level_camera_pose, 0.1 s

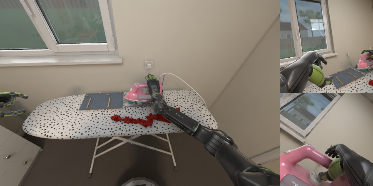R 54 441 568, -16 51 84, -9 -86 50, 66, tips 15 8 125, 22 90 125, 4 89 125, -13 90 122, -28 91 109. L -503 334 287, 62 61 49, 2 62 -79, 29, tips 15 -16 124, 15 -77 125, 6 -44 75, -10 -40 66, -21 -39 59. Base. Head -6 43. Camera 1434, 0 68 73, 100 0 0
R514610392484551584491414550066t500500500i500500500m500500500r500500500l500500500 L374583322562561549502562421029t500500500i500500500m500500500r500500500l500500500 B500500500 E500500

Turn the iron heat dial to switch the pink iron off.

R511611393484551584491414551078t499488499r500501500 L374584322562561549502562421029 E499500
